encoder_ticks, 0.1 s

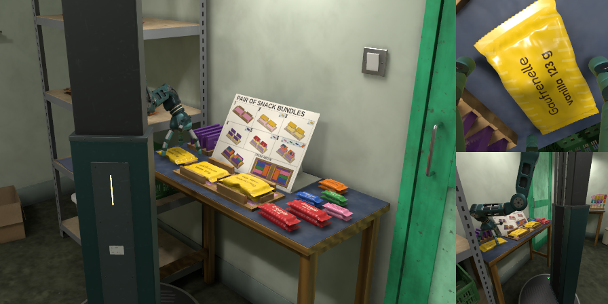R joints 13 10 80 -40 -96 -83, 398 -146 33, 0 0 -100, 38 93 0, 148, tips 0 -84 153, 73 42 153, -73 42 153. Torso joints 777. Base. Camera -1532 -385 730, 94 2 -34, 2 -100 1
2198,2160,2953,1596,961,1107,148,0,-84,153,73,42,153,-73,42,153,777,0,0,2048

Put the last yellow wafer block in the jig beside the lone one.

2197,2168,2903,1598,993,1138,148,0,-84,153,73,42,153,-73,42,153,777,0,0,2048
